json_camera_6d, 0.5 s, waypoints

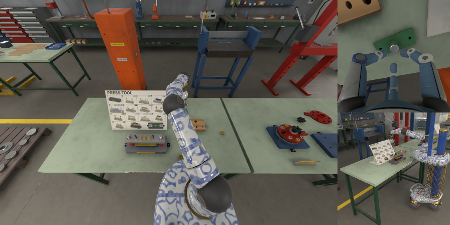R 99 -67 921, 0 65 76, -70 -54 46, 35, tips 0 -26 146, 22 13 146, -22 13 147. Base. Head 0 50. Camera 1603, 0 -65 -76
{"arm": {"position": [0.099, -0.067, 0.921], "rotation": [-0.710, 0.535, -0.457, -0.704, -0.538, 0.465], "gripper": 0.035, "thumb": [0.000, -0.026, 0.146], "index": [0.022, 0.013, 0.146], "middle": [-0.022, 0.013, 0.147]}, "base": [0.000, 0.000, 0.000], "head": [0.001, 0.869]}

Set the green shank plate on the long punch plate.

{"arm": {"position": [0.094, -0.033, 0.954], "rotation": [-0.704, 0.544, -0.456, -0.710, -0.536, 0.456], "gripper": 0.035, "thumb": [0.000, -0.026, 0.146], "index": [0.022, 0.013, 0.146], "middle": [-0.022, 0.012, 0.146]}, "base": [0.000, 0.000, 0.000], "head": [-0.001, 0.869]}
